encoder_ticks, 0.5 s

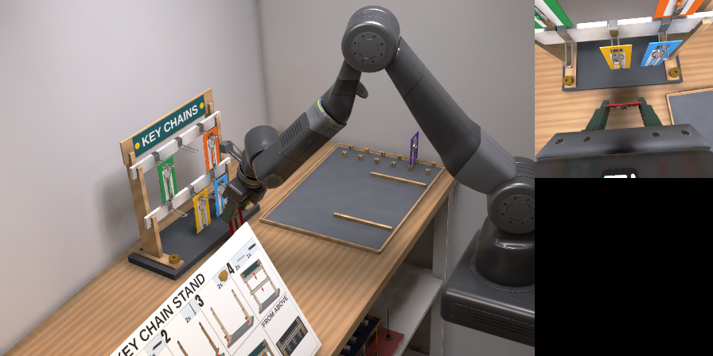R joints -18 48 88 -30 21 48, 682 104 110, 47 -4 -88, -7 -100 0, 51. Torso joints 489. Base. Camera -242 1352 1107, 47 -72 -51, -86 -51 -8
1840,2590,3047,1704,2287,2598,51,489,0,0,2048

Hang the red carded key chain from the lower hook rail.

1769,2668,2921,1597,2319,2752,41,489,0,0,2048
